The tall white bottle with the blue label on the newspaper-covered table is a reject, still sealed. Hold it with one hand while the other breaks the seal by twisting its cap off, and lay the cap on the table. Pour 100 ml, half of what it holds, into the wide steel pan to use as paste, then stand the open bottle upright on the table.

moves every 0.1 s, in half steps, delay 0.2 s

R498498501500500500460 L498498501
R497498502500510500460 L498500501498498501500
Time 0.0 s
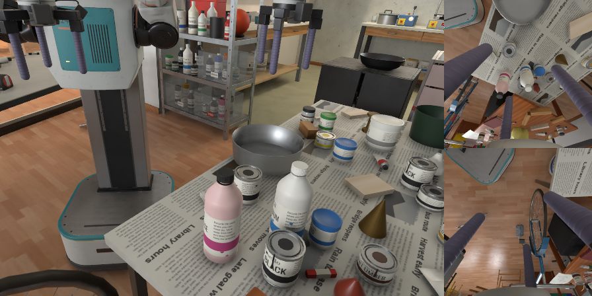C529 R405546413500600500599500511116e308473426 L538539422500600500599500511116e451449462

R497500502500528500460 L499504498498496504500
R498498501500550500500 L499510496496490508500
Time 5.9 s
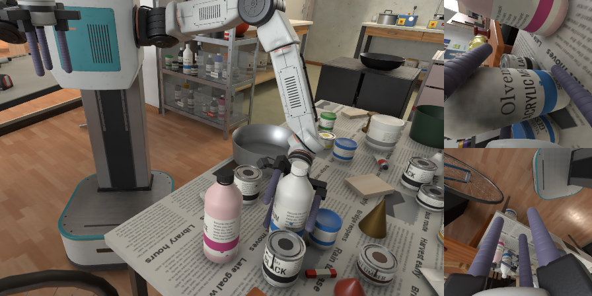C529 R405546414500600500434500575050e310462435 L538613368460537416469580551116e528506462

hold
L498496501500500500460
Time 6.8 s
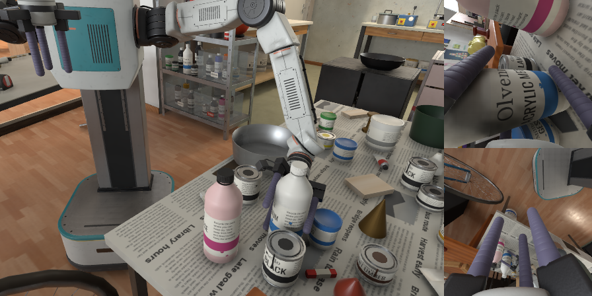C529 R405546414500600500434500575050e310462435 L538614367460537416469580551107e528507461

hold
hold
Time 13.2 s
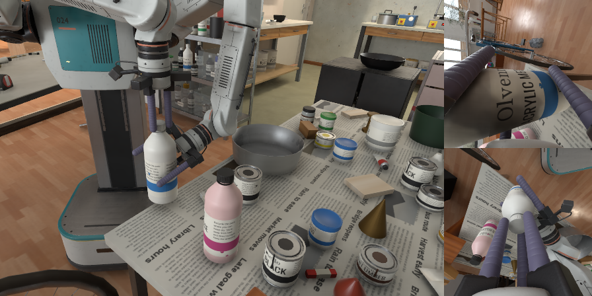C529 R466574403500600500427500568032e370491421 L456606401425538445497580559107e513486455

R497498502500418500500
R497498502500418500500
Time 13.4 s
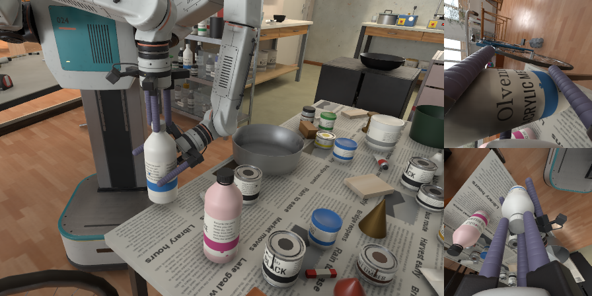C529 R466574404500600500409500542032e370491421 L456606402425537445497580559107e513486455

R498498501498418501500
R497498502500418500500
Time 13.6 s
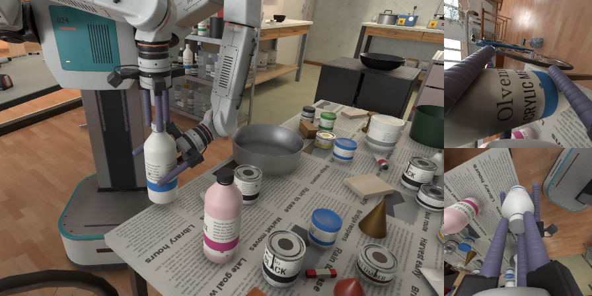C529 R466574404500600501401500512032e370492420 L456606402425538445497580559107e513486455

R497500502500420500500
R497498502499420498500
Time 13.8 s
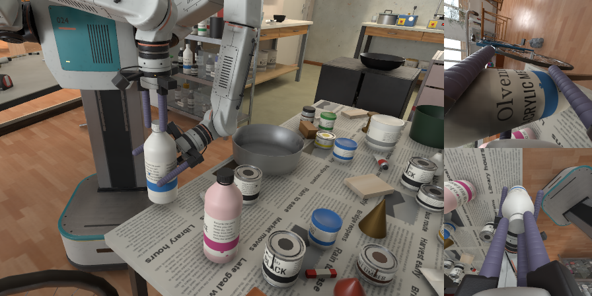C529 R466574404500600500402500481032e370492420 L456606402425537445496580559107e513486455

R497498502499418498500
R498500501500418500500
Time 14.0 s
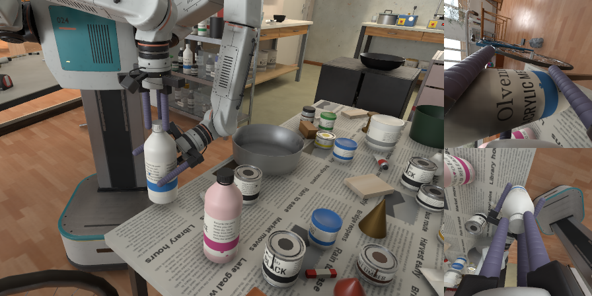C529 R466574404500600500409500459032e370493420 L457606402425538445497580559107e513486455

R498500501500418500500
R497500502499418498500
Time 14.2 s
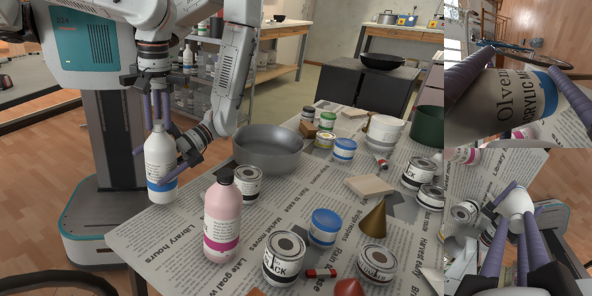C529 R466574404500600500431500427032e370493420 L456606402426538445497580559107e513486455

R497498502499418498500e504500502
R497498502500418500500
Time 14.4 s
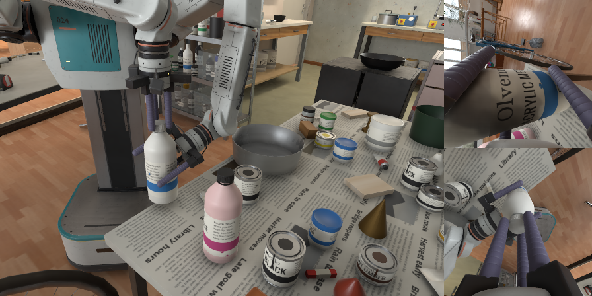C529 R466574404500600501450500413032e370493420 L457606402425537445496580560107e513486455

R498500501500420500500
R498500501499420498500
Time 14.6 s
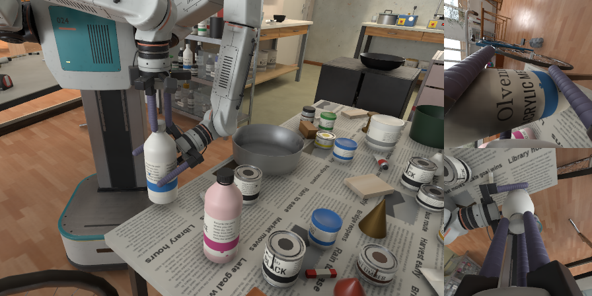C529 R466573404500600500487500401032e370493420 L456606401425538445497580559107e513486455

R497500502499418498500
R497500502500418500500
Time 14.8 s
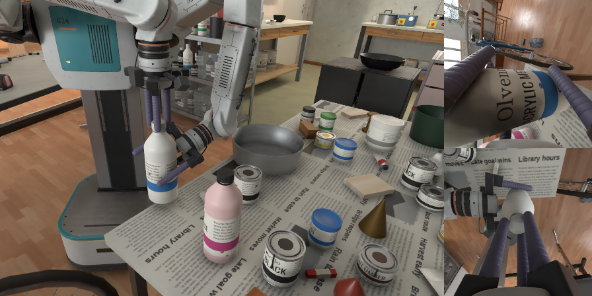C529 R466573404500600500518500402032e370493420 L457606402425537445496580560107e513486455

R497500502500418500500
R498500501500418500500
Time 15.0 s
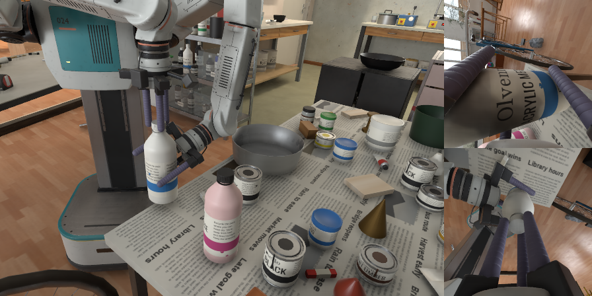C529 R466573404500600500547500412032e370493420 L456606402425537445497580559107e513486455

R498500501500418500500
R497500502499418498500
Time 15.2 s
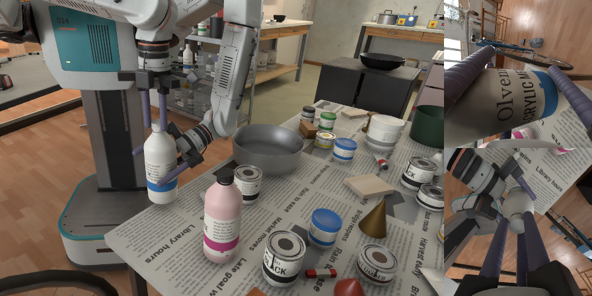C529 R466573404500600500572500431032e370494420 L456606402425537445496580559107e513486455

R497500502499418498500
R497500502500418500500
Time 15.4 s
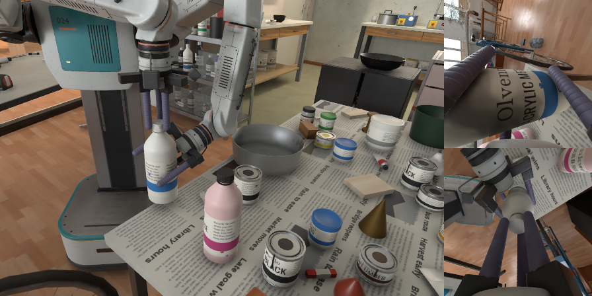C529 R466573404500600500590500457032e370494420 L456606402425537445496580560107e513486455

R498502501500420500500
R498502501500420500500e506502501
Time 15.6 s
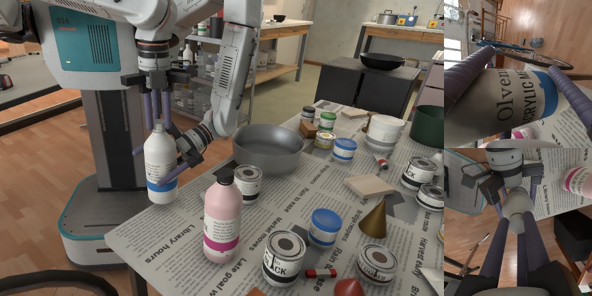C529 R466573404500600500598500479032e369494419 L456606402425537445497580559107e513486455

R497502502500430500500
R497500502500442500500
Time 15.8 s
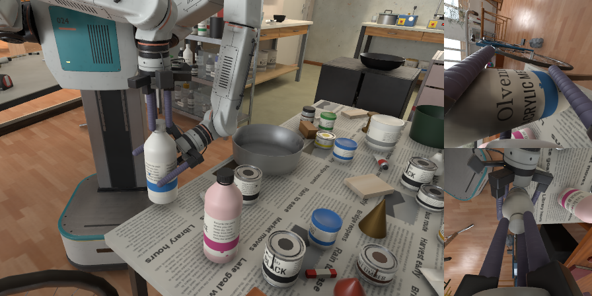C529 R466573404500600500599500517032e370494419 L456607402425537445496580560107e513486455

R497494502500466500500
R498486501
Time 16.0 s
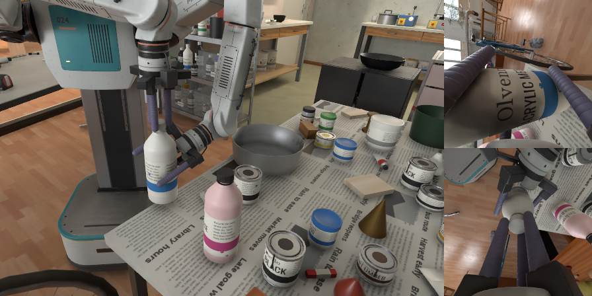C529 R466573404500600500593500536032e370494419 L456606401425537445496580560107e513486455

R498486501
hold
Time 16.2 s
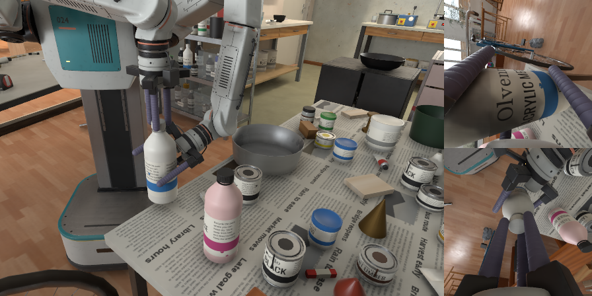C529 R466573404500600500587500550032e370494419 L456606401425537445496580559107e513486455

R497496502
hold
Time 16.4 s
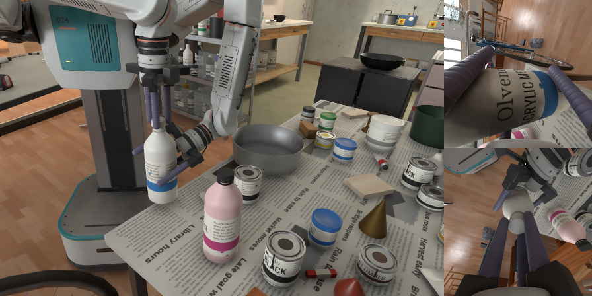C529 R466572404500600500587500550032e370493420 L456606402425537445496580560107e513486455

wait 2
R498490501
R498482501
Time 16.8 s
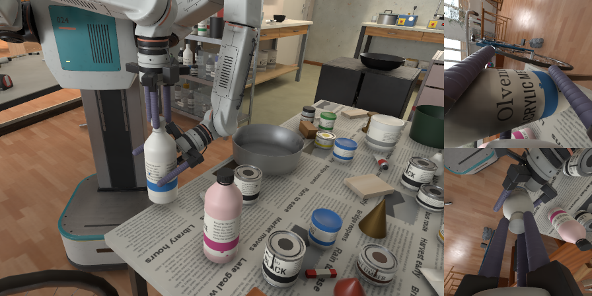C529 R466572404500600500587500550032e370493420 L456606402425537445496580560107e513486455

R497474500500502500500
R497470492500506500500
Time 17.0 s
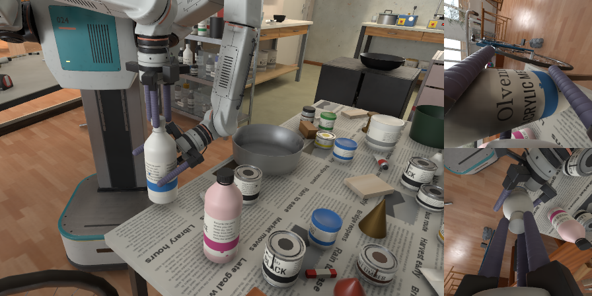C529 R466570403500600500587500550032e370493420 L457606402425537445496580560107e513486455

R494474482499514498500
R493484475500522500500
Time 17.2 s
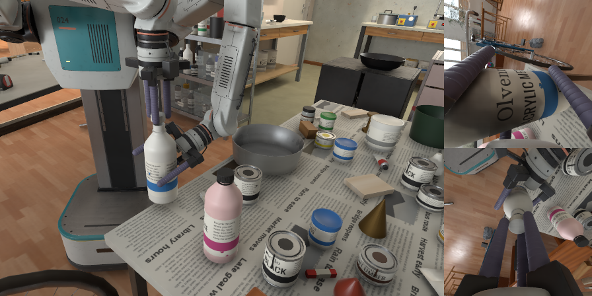C529 R466568403500600500587500549032e370491420 L456606402425537445496580560107e513486455

R493496465500530500500
R493508462500534500500 L500496503
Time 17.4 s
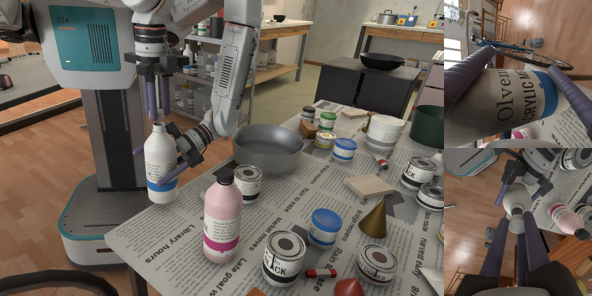C529 R465565400500600500590500543032e369490421 L457606402425537445496580560107e513486455

R492514461499534498500 L503494510501498502500
R492520461499532498500 L509490521503496508500
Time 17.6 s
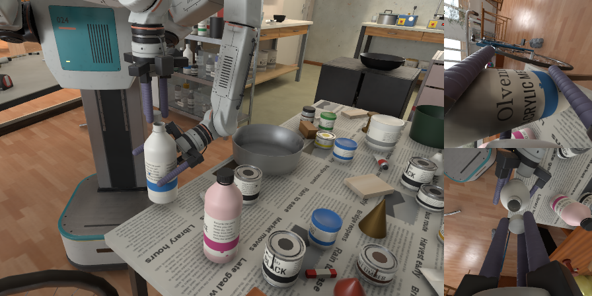C529 R465566396500600500595500531032e370491421 L457606402425537445496580560107e513486455

R493536462500532500500 L518484536507494512500
R495556468498530501500 L527482550510492520500e526504530
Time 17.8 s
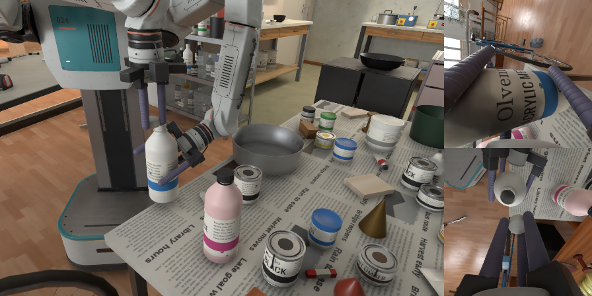C529 R464568392500600500598500519032e370493420 L457606403425537445494579560107e514486455

R495574471497528500500 L534480563514490525500
R493586472499528498500 L540478570515488526500
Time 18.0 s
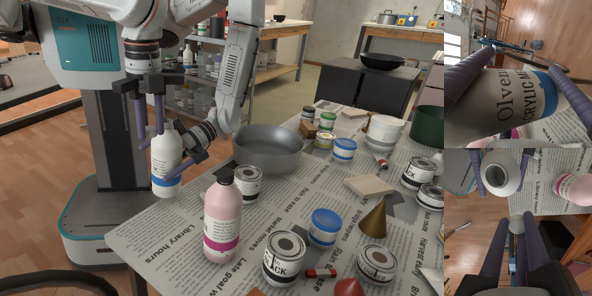C529 R464573387500600501600500507032e371496419 L460604407425534444488577563107e516486458

R495592474499528498500 L541476575517488528500e534506550
R496596475499526498500 L539476576516488531500e530508545
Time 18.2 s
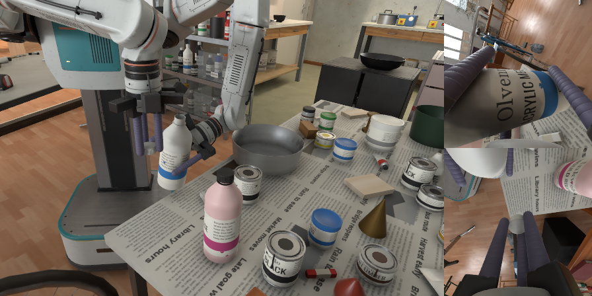C529 R463582384500600500600500496032e372501417 L464603414424530442478571567107e520486463

R496596475499526498500 L541476575516488531500e527508545
R493596475499524498500 L539476573518488529500e524508544
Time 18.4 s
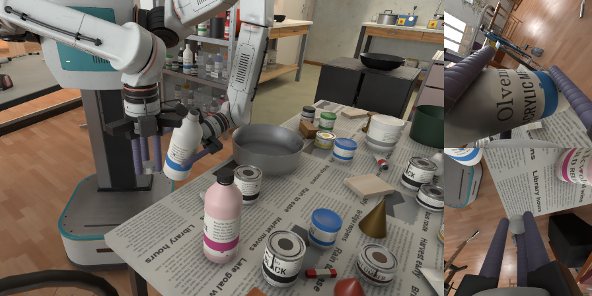C529 R463590382500600500599500487032e372507416 L468601421424527441470566569107e523486469

R495594481499520498500 L541478575518488529500e522506541
R496594488497514500500 L542478574517488528500e518506536
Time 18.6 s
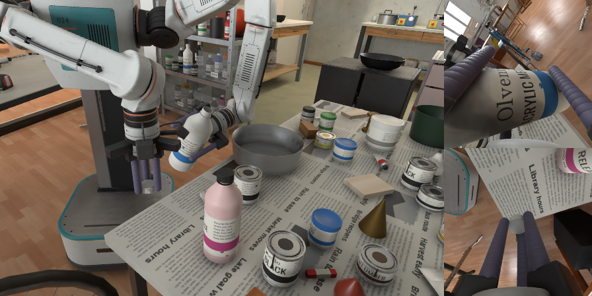C529 R463604378500600501597500475032e374515415 L474598431424521438457554572107e526486474

R498588494497508500500 L542478574519490528500
R499576498 L542480574521492527500
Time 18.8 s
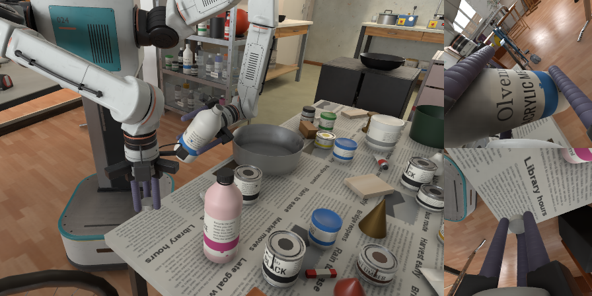C529 R463615376500600501595500468032e375522415 L479596439425517436447544573107e528486478

R497558500 L545480574521492527500
R496540501 L545480574524492527500
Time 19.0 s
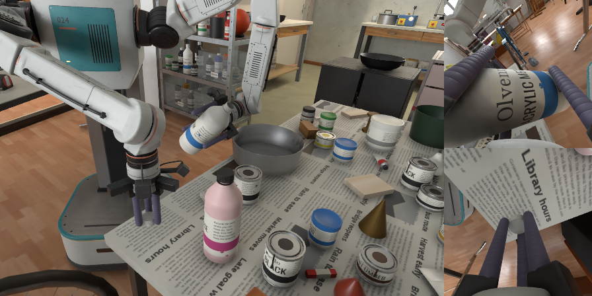C529 R462622375500600500594500467032e377529416 L482594445426515435442535574107e530486482

R497522502 L545482574524492527500e509506521
R498510501500500500520 L545482574522492526500
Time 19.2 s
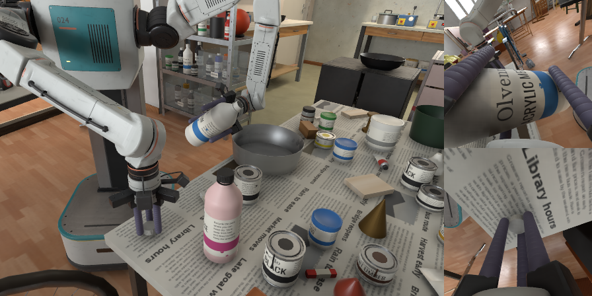C529 R462630375500600500594500466032e379534417 L488592453427513433437523574107e531486486

L545482574522494526500
L544482572524494527500
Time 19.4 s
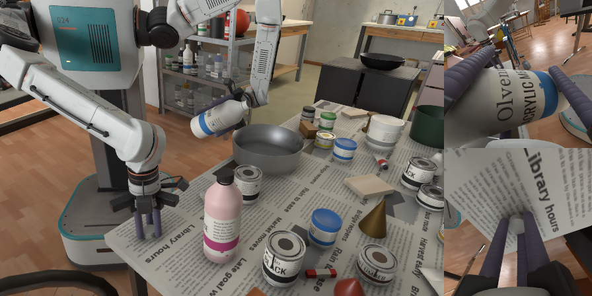C529 R462633375500600500594500466032e379536417 L494590463428512432432505573107e531486488

R498500504 L540482565521494524500
L533484555518494519500
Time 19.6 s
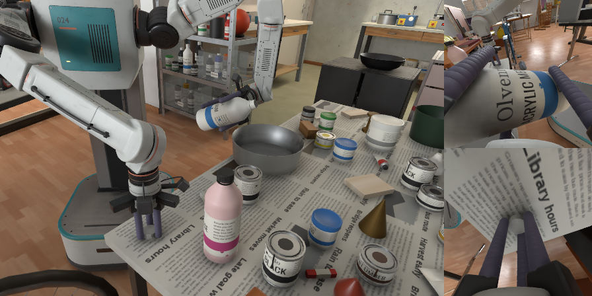C529 R462633375500600500594500466039e380536417 L499588471428511431431492572107e532486491

L524488540513496513500
R498498504 L514492525507498509500
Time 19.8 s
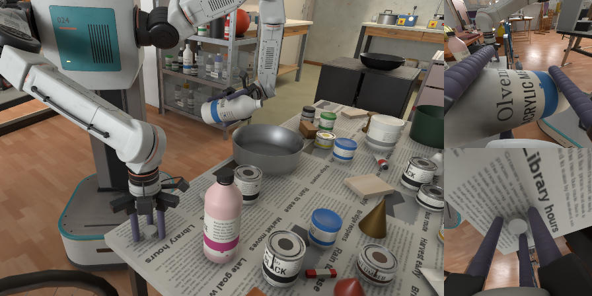C529 R462633375500600500594500466052e379536417 L503587476429510431430483569107e533487494

R497488502 L506494511
R497474502 L499496506
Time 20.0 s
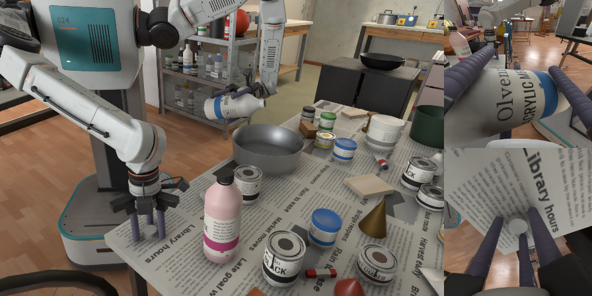C529 R462633375500600500594500466052e379536417 L506586481429510430430475567107e534487496

R498452501
R497432502
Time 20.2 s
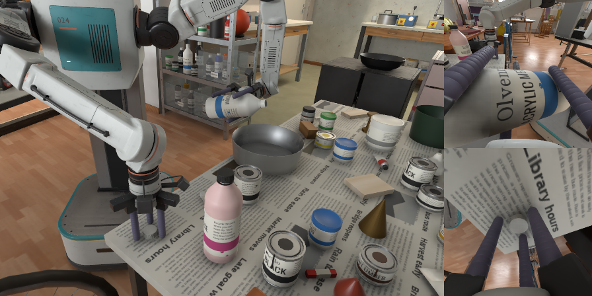C529 R462632375500600500594500466052e379536417 L507586482429509430430473566107e534488497

R496416501
R497406500
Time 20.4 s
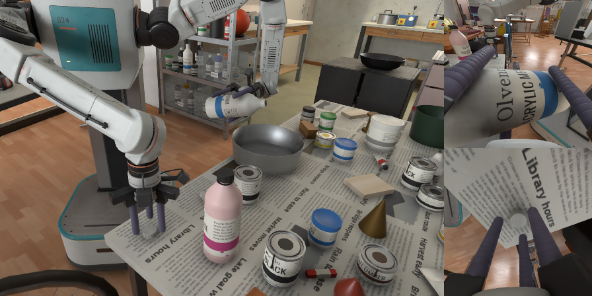C529 R463626375500600500594500466052e378532416 L507586482429509430430473567107e534488497

R500402503e501442504
R497404502e501442507
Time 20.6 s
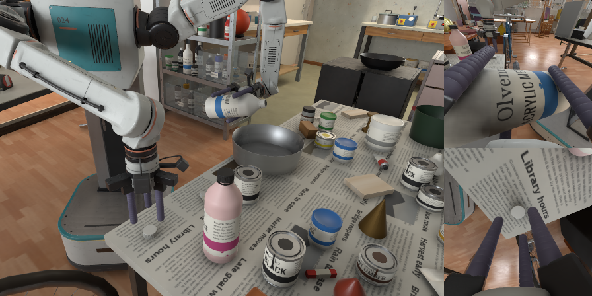C529 R462616375500600500594500466052e376527415 L507586482429509430430473567107e534488497

R497414502
R497426502
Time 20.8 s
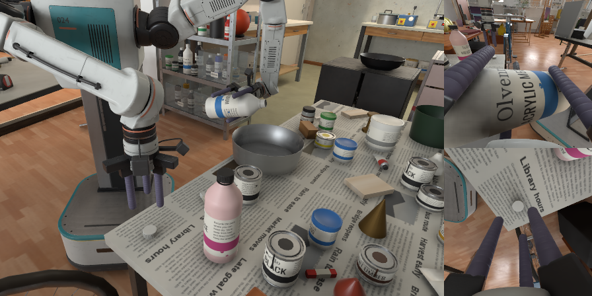C529 R463605375500600499594500466052e375520415 L507586482429509430430473567107e534488497

R497446502
R497468502
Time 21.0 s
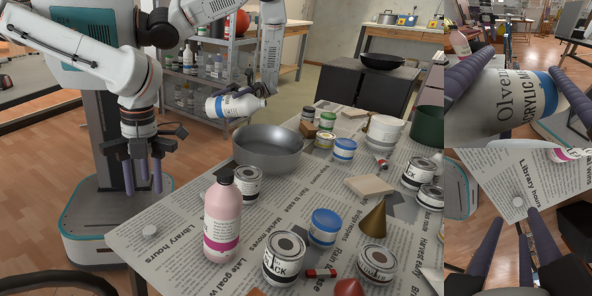C529 R462597375500600499594500466052e374514416 L507586482429509430430473567107e534488497

R497484502
hold
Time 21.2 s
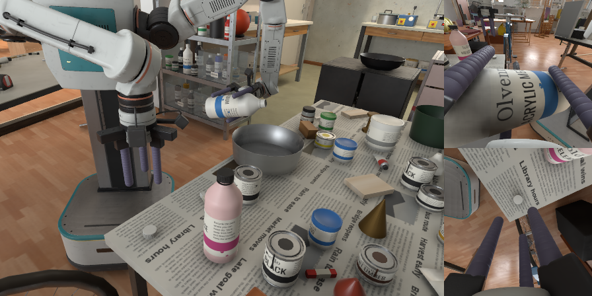C529 R462591375500600500594500466052e374510416 L507586482429509430430473567107e534488497

hold
hold
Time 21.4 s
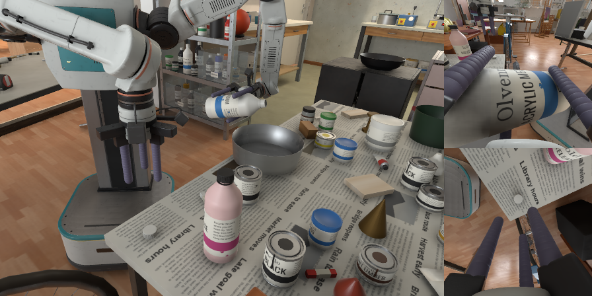C529 R462590375500600500594500466052e374509416 L507586482429509430430473567107e534488497

L498496501504498505500
L500496500505498509500
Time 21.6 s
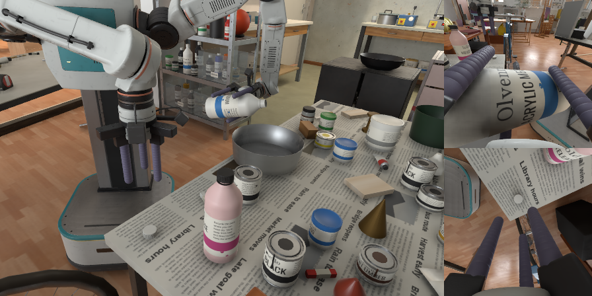C529 R462590375500600500594500466052e374509416 L507586482429509430430473567107e534488497

L500494500507500515500
L500494500509500521500e508514507
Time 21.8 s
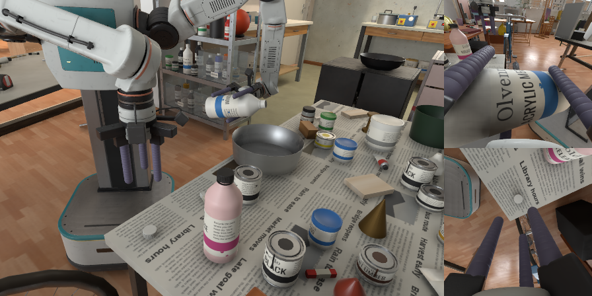C529 R462590375500600500594500466052e374509416 L507586482430509429431470565107e534488497

L501494502511500524500e510520500
L501492502511500527500e510522497
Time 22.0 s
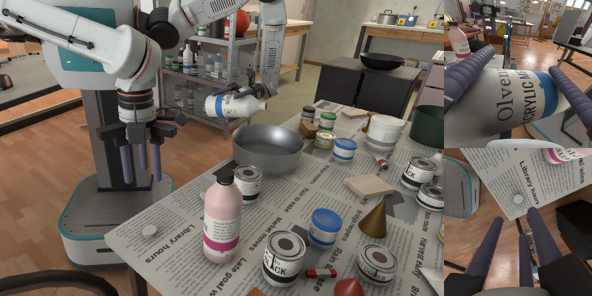C529 R462590375500600500594500466052e374509416 L507585482429506430433464565107e535489498

L502492499510500525500
L502494499510500523500
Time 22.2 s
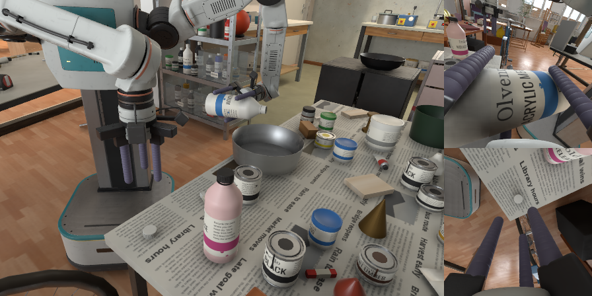C529 R462590375500600500594500466052e374509416 L507585482429502430437454563107e536491498

L501494502509500521500
L500494500508500517500
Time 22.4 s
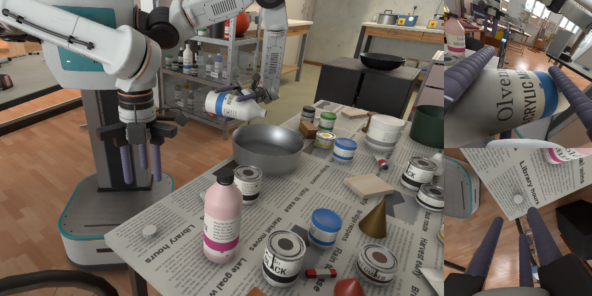C529 R462591375500600500594500466052e374509416 L508585482428498430442446561107e537493498

L500496500507500515500
L500496500504500512500
